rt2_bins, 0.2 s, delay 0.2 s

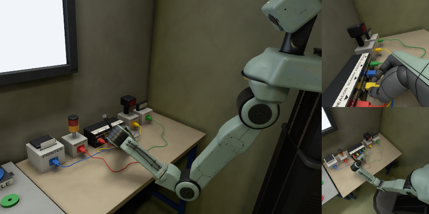R 651 -209 49, 67 -37 -64, -52 -85 -6, 4, tips 19 38 148, 22 69 150, 8 54 75, -13 51 67. Base. Camera 283 722 666, 14 -91 -40, -98 -19 10

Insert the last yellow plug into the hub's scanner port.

0 131 128 127 128 128 127 255 128 129 127 128 128 128 128 128 128 128 128 128 128 128 128
